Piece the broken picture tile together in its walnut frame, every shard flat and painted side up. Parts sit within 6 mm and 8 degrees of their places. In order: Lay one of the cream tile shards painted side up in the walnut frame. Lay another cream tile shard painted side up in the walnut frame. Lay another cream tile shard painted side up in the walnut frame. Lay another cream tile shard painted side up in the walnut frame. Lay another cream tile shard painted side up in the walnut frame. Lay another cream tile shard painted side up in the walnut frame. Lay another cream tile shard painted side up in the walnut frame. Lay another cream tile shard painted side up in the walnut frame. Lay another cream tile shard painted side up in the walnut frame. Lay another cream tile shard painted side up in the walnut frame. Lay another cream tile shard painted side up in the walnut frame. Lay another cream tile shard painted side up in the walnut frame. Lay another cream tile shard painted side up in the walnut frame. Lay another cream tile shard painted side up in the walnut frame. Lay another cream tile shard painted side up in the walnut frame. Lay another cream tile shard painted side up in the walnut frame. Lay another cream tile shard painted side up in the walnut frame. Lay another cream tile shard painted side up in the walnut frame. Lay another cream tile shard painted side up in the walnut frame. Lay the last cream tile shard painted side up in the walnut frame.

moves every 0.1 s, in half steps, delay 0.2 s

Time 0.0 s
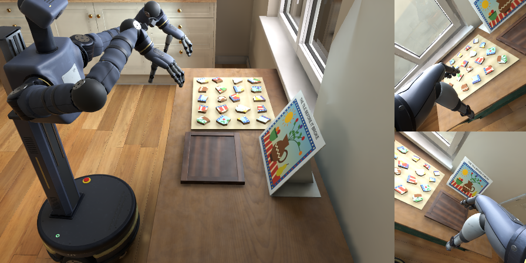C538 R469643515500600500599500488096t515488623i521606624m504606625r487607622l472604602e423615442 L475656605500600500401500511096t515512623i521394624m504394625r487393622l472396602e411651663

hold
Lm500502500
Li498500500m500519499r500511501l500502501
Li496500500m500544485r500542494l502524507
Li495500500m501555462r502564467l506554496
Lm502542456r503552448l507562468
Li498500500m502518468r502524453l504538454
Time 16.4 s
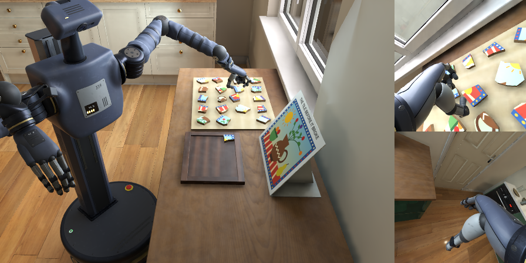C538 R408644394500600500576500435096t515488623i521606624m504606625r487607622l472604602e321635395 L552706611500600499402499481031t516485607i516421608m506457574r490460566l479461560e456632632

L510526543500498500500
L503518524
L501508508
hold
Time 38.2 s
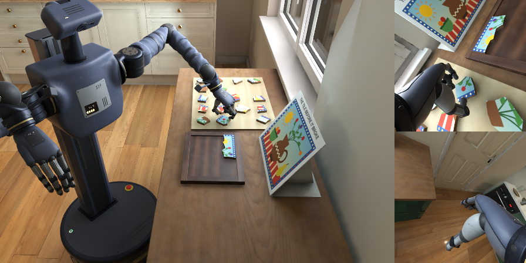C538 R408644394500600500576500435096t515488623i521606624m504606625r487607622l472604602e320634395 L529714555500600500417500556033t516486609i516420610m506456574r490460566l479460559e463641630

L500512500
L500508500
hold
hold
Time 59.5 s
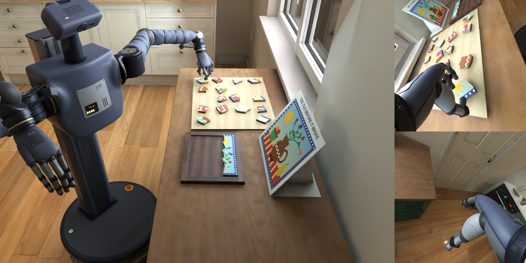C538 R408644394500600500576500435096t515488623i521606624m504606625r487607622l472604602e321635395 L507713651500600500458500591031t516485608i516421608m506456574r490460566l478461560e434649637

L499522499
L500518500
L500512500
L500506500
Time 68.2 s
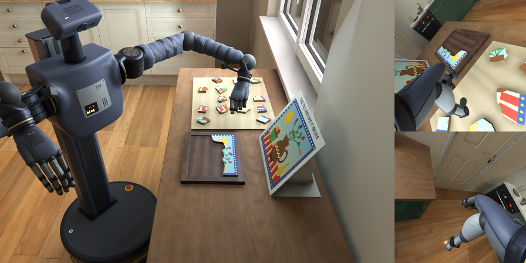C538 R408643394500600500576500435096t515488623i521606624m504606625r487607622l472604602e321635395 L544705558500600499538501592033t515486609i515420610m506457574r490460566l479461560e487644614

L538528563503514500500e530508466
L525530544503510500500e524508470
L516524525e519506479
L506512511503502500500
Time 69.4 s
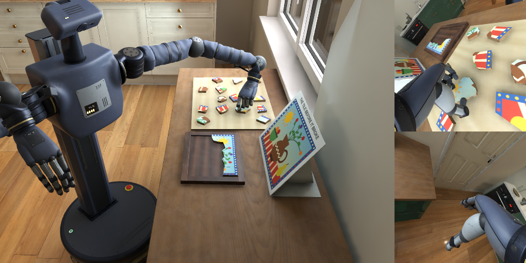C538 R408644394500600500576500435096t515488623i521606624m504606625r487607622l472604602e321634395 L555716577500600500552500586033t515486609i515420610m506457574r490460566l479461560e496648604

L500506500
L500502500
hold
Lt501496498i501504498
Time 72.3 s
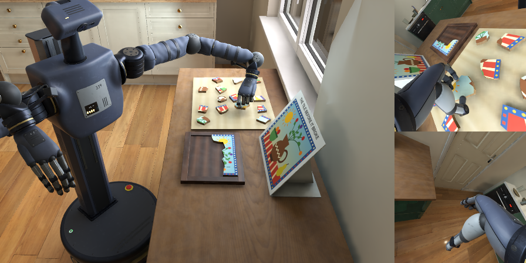C538 R409644394500600500576500435096t515488623i521606624m504606625r487607622l472604602e321634395 L552709572500600500539500592029t516482607i516422608m506455563r490457556l478459551e491646610

L454490414499428499500
L458496418499432499500
L461500423499436499500e478496518
L464500428499442499500e488500508
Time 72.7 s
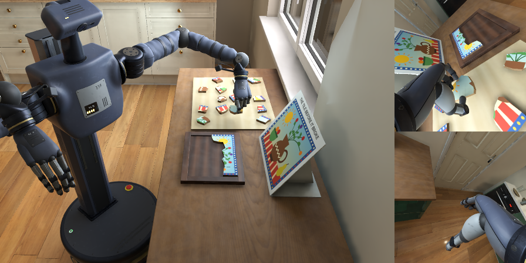C538 R408644394500600500576500435096t515488623i521606624m504606625r487607622l472604602e321634395 L544704555500600501491499600029t516482607i516422608m506455563r490457556l478459551e480642621

L466498433497446500500
L466500438499448501500
L468502437500448500500
L468504437499448499500
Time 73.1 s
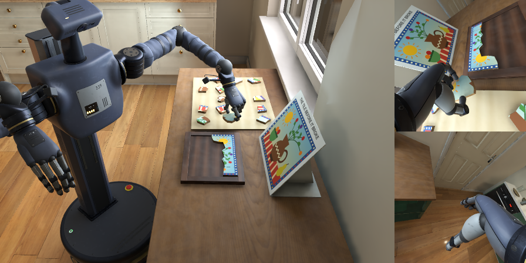C538 R408644394500600500576500435096t515488623i521606624m504606625r487607622l472604602e321635395 L536704540500600501450499586029t516482607i516422608m506455563r490457556l478459551e477642622

L468504437499446499500
L466508430500440500500
L462514419500434500500
L464518423500436497500e586532394
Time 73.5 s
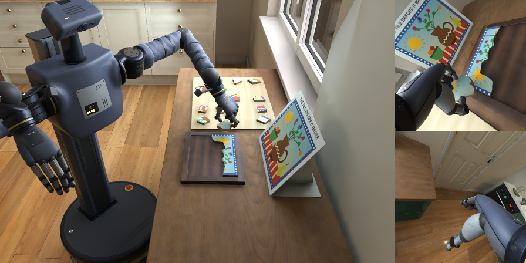C538 R408643394500600500576500435096t515488623i521606624m504606625r487607622l472604602e321635395 L528705526500600500421499561029t516482607i516422608m506455563r490457556l478459551e484643617

L469520435500446497500
L477520453499460499500
L483522471500472500500
L491514486
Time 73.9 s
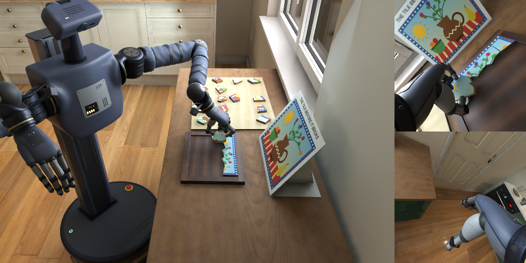C538 R409644394500600500576500435096t515488623i521606624m504606625r487607622l472604602e321634395 L521709510501600499402501521029t516482607i516422608m506455563r490457556l478459551e501650597

L497506495501496501500
hold
hold
hold
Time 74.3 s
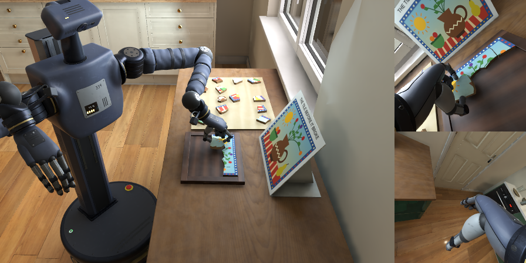C538 R408644394500600500576500435096t515488623i521606624m504606625r487607622l472604602e321634395 L519712506500600500400501508029t516482607i516422608m506455563r490457556l478459551e505653588

L499504501504500498500
L497508503508500499500
L497510500508500499500
L499510499
L501508501500500500500
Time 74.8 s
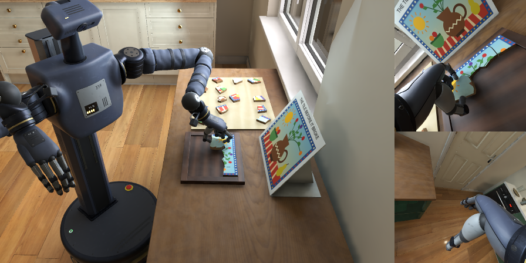C538 R408644394500600500576500435096t515488623i521606624m504606625r487607622l472604602e320634395 L519713506501600503400500508029t516482607i516422608m506455563r490457556l478459551e506654587

L506506502
L506506502
L501508501
L501508501
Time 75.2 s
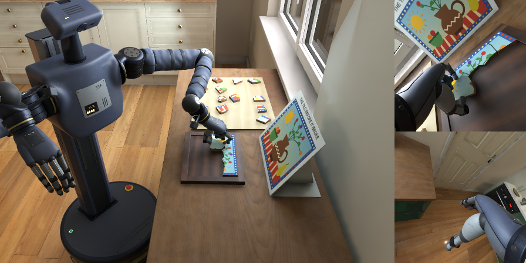C538 R408644394500600500576500435096t515488623i521606624m504606625r487607622l472604602e321634395 L519715507501600504400500508029t516482607i516422608m506455563r490457556l478459551e506655586

L504506501
L504504501
hold
hold
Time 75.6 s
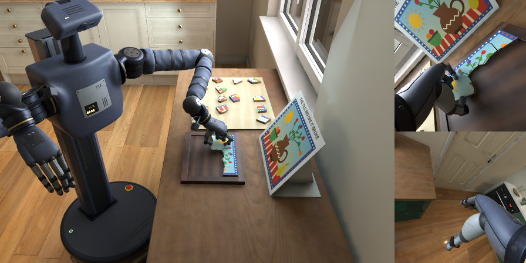C538 R408644394500600500576500435096t515488623i521606624m504606625r487607622l472604602e321634395 L520716507501600504400501508029t516482607i516422608m506455563r490457556l478459551e506655586

L500500500t500496499i501506499
L500498500t500499500i500501500
Lt500501500i500499500
Lt500502501i500497503
Lt499503501i499498502m500500501
Lt500503501i500499501m500501504r500502502l500501501
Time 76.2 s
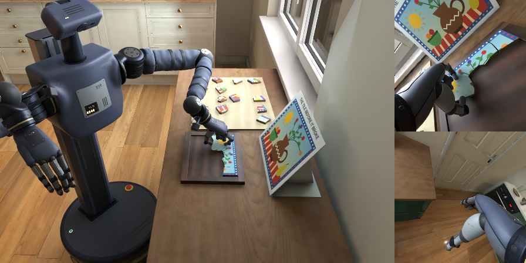C538 R408644394500600500576500435096t515488623i521606624m504606625r487607622l472604602e321634395 L520716507501600504400501508029t515483607i516422608m506455563r490457556l478459551e506655586

L500498500
L501486501r500500502l500500501
L500470503500502500500m500500502r500500502l501501503
L496462507500510500500m500501504r500500504
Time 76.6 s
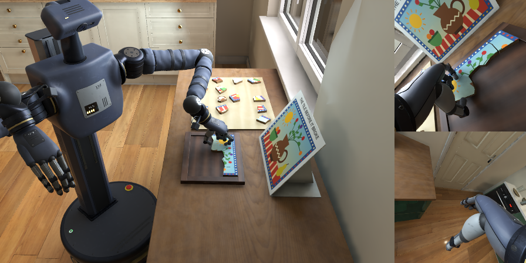C538 R408644394500600500576500435096t515488623i521606624m504606625r487607622l472604602e321634395 L520716507501600504400500508033t515486608i516421609m506456566r490459558l478459552e506655586

L495462514500520500500t500499500i500501500m500501508r500502507l501502507
L492464527500536500500t500499499i500501499m500500506r500501503l501501503
L488466540499550501500m500500504r500500502
L483478552499566501500i500500499r500500502l500500502
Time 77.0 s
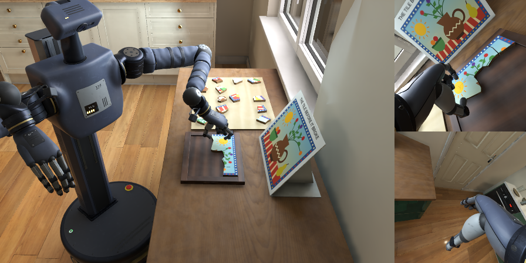C538 R408644394500600500576500435096t515488623i521606624m504606625r487607622l472604602e321634395 L519708509501600504402501519032t516486608i516421609m506457572r490460564l478461557e504652591

L482492559499576501500l500500502
L482500559497576503500
L482500554497570503500
L485500551497566503500e430480555
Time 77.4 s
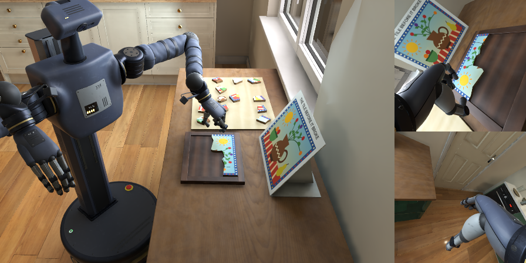C538 R408643394500600500576500435096t515488623i521606624m504606625r487607622l472604602e321634395 L516704520502600503423500564031t516485607i516421608m506457574r490460566l478461559e490645612

L487500548499562501500e444488536
L489500546499560501500
L487502548500562503500
L486504549500564503500
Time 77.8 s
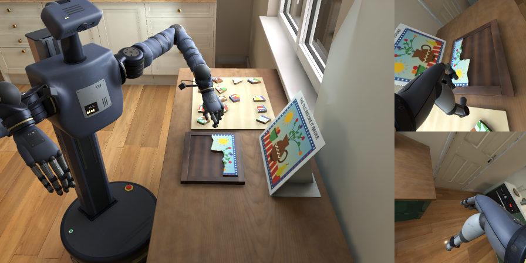C538 R408644394500600500576500435096t515488623i521606624m504606625r487607622l472604602e320634395 L512704531503600501461500592031t516485607i516421608m506457574r490460566l478461559e474640624

L485506551500568503500
L485510553500572503500
L484516555500576503500
L482520554500574503500
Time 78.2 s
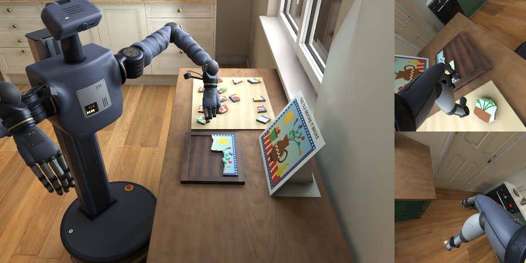C538 R408644394500600500576500435096t515488623i521606624m504606625r487607622l472604602e321635395 L509705542502600500509499600031t516485607i516421608m506457574r490460566l478461559e469639627

L484524548500564503500e518514492
L488526538501550501500
L493526526501536501500
L495522514503522503500
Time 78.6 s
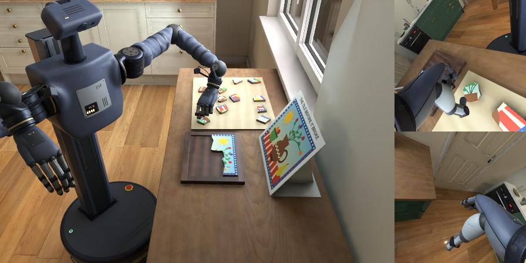C538 R408643394500600500576500435096t515488623i521606624m504606625r487607622l472604602e321634395 L506709552501600499555501584031t516485607i516421608m506457574r490460566l478461559e470641627

L498510506
hold
hold
L500500500
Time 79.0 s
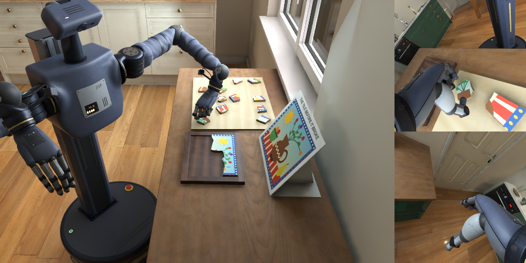C538 R408644394500600500576500435096t515488623i521606624m504606625r487607622l472604602e320634395 L505713555500600500566500575031t516485607i516421608m506457574r490460566l478461559e473641625

L500506500
L500514500
L500520500
L500520500
L500516500
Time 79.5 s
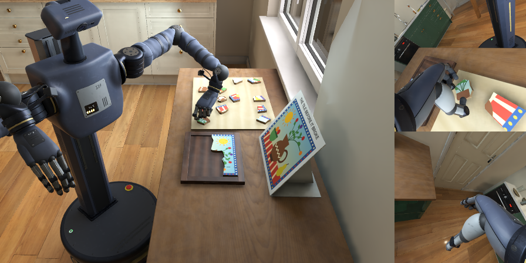C538 R408644394500600500576500435096t515488623i521606624m504606625r487607622l472604602e320634395 L505714555500600500566500575031t516485607i516421608m506457574r490460566l478461559e474641625

L500510500
hold
L500502500
Lt500497499i500503499
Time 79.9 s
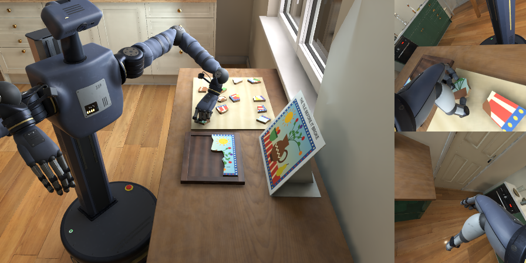C538 R408644394500600500576500435096t515488623i521606624m504606625r487607622l472604602e320634395 L505718555500600500566500575031t516485607i516421608m506457574r490460566l478461559e475642624

Lt501495499i501505499
hold
Lt501495500i500499500
Lt500498499i500502499m500500499
Lt500496499i500504499m500500497r500500498l501499498
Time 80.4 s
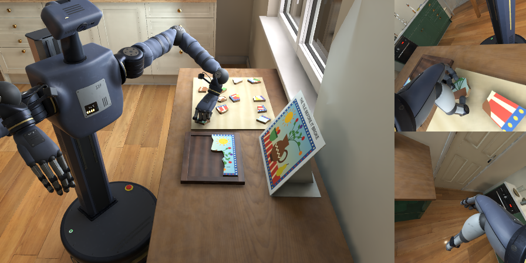C538 R408644394500600500576500435096t515488623i521606624m504606625r487607622l472604602e320634395 L505718555500600500566500575027t516482607i516424607m506457574r490460566l478461559e475642624

Lr500500497
Lt500496499i501505499m500500497l501500497
Lt500495499i501506499m500500497r500500497l500500498
Lt500494499m500500497r500500497l500500498
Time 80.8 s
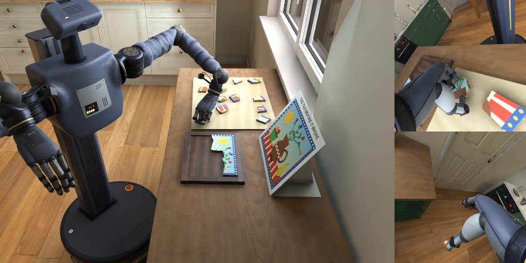C538 R408644394500600500576500435096t515488623i521606624m504606625r487607622l472604602e320634395 L505718555500600500566500575027t516482607i516423607m506457572r490460564l479461558e475642624

Li501507498m500500497l500499498
Lt500493498m500500497r500500497l501499498
L500496500
L500490500m500500497r500499497l500499498
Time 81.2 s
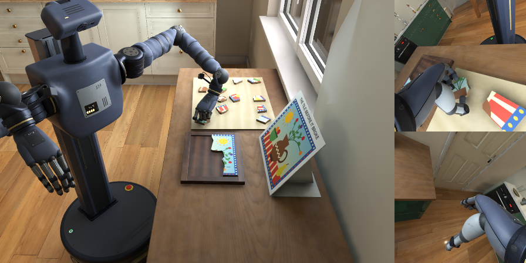C538 R408644394500600500576500435096t515488623i521606624m504606625r487607622l472604602e320634395 L505718555500600500566500575027t516482607i516424607m506457569r490460561l479460555e475642624

L500480500
L500472500
L501468493499492499500m500499498r500499498l500499498
L502466483500482500500
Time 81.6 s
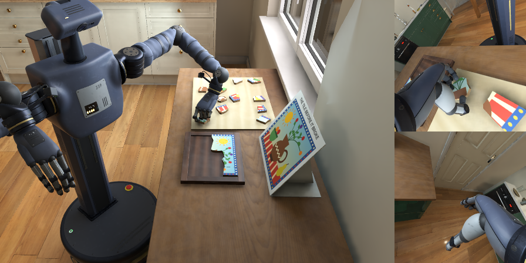C538 R408644394500600500576500435096t515488623i521606624m504606625r487607622l472604602e320634395 L505716555500600500566500575026t516482607i516423607m506457565r490459558l478459553e474641624

L507464468500468500500
L509466457500456500500m500499499r500499499
L511474443500442500500
L511482433500430500500
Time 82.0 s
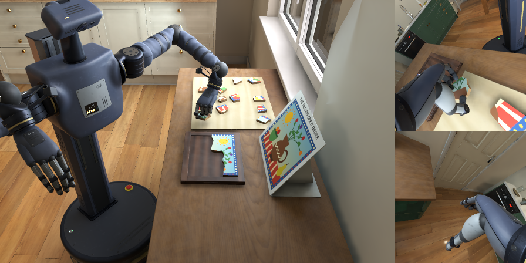C538 R408644394500600500576500435096t515488623i521606624m504606625r487607622l472604602e320634395 L506709551500600500555500584027t516481607i516423607m506456563r490458556l478458551e472641626

L511490433500428500500
L513496434501432499500
L512500436500434497500
L511500440499436499500
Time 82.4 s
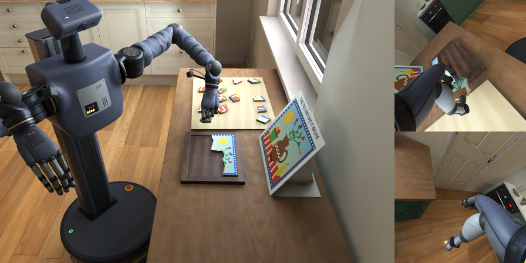C538 R408644394500600500576500435096t515488623i521606624m504606625r487607622l472604602e320634395 L508705538499600501510499599027t516481607i516423607m506455563r490458556l478458551e472640626

L509500441499440499500
L511500440499440499500
L511500440499438499500
L513500440499436499500
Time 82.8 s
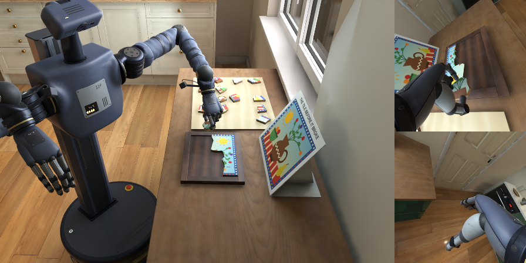C538 R408644394500600500576500435096t515488623i521606624m504606625r487607622l472604602e320634395 L511704525499600501464499593027t516481607i516423607m506455563r490458556l478458551e478641622

L516502431500428497500
L515506423501420499500e595538384
L515510423501420499500e589534363
L514514430500426497500e570534364
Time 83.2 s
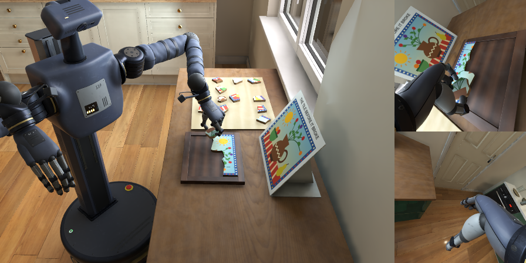C538 R408643394500600500576500435096t515488623i521606624m504606625r487607622l472604602e320634395 L514705512499600500425500566027t516481607i516423607m506455563r490458556l478458551e493647609

L509520441501438499500e549530378
L507522453501448499500
L506522466501462499500
L504522477500476500500
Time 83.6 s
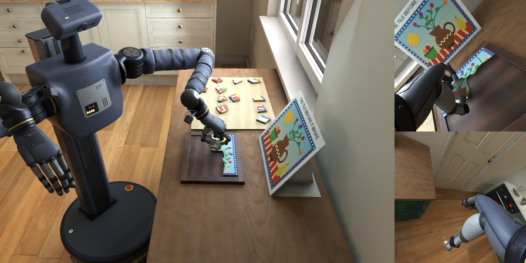C538 R408644394500600500576500435096t515488623i521606624m504606625r487607622l472604602e321634395 L516708496500600499402500518027t516481607i516423607m506455563r490458556l478458551e508654581

L501514490500488500500
hold
hold
hold
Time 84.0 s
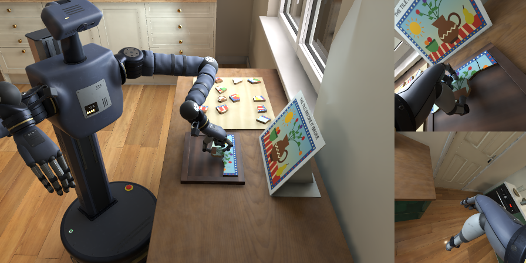C538 R408644394500600500576500435096t515488623i521606624m504606625r487607622l472604602e321635395 L518712491500600499400500498027t516481607i516423607m506455563r490458556l478458551e510658570

L500500500
L500504500497500500500
L499508501492500501500
L497510503
L499510501
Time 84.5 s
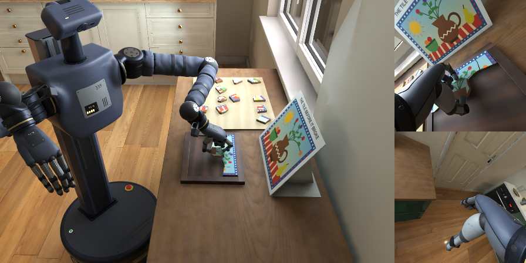C538 R408644394500600500576500435096t515488623i521606624m504606625r487607622l472604602e321635395 L517713491500600498400500498027t516481607i516423607m506455563r490458556l478458551e510658570

L503508500
L504508501
L503508503
L503506503
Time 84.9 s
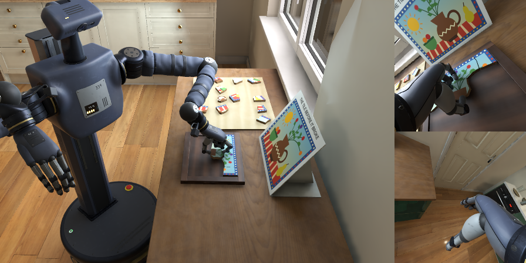C538 R408644394500600500576500435096t515488623i521606624m504606625r487607622l472604602e321635395 L517715491500600495400500498027t516481607i516423607m506455563r490458556l478458551e510659571

L503506503
L504506501
hold
hold
